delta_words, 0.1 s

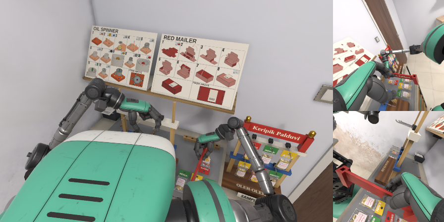R 180 643 525, -13 94 -31, -93 0 37, 3, tips 16 35 124, 24 53 125, 6 52 125, -10 43 56, -22 42 51. L -52 416 456, 31 94 -14, -93 27 -24, 43, tips 15 -18 125, 24 -76 126, 7 -76 126, -10 -40 66, -21 -39 59. Base. Camera 841, 2 59 81, 100 -3 0

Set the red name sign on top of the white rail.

R up 1 near 1 tipaway 0 close 3t502521492i497490496m499489494r500499500l501500500 L right 0t500500500i500500500r500500499l500500500 B500500500
